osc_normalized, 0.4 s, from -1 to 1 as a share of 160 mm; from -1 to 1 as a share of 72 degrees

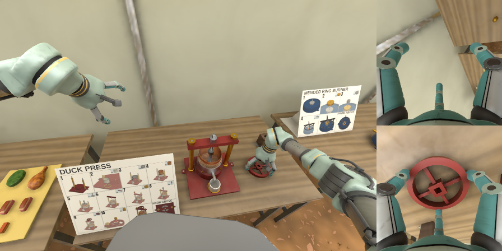R 574 -331 19, 0 0 -100, 65 76 0, 117, tips 0 -69 148, 57 32 147, -57 31 147. L 509 343 442, 64 18 -74, -71 -22 -67, 130, tips 0 74 147, 63 -36 147, -63 -36 147. Base. Head 6 44. Camera 109 9 739, 72 7 -70, 10 -100 0

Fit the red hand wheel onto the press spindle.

[0.002, 0.000, 0.215, 0.000, 0.000, 0.000, -0.43, 0.000, 0.000, 0.000, -0.006, -0.001, 0.000, 0.002, 0.006, 0.002, 0.002, -0.001, 0.000, 0.000, 0.000, 0.000, -0.84, 0.000, 0.000, 0.000, 0.000, 0.000, 0.000, 0.000, 0.000, 0.000, 0.000, 0.000, 0.000, 0.000, 0.000]
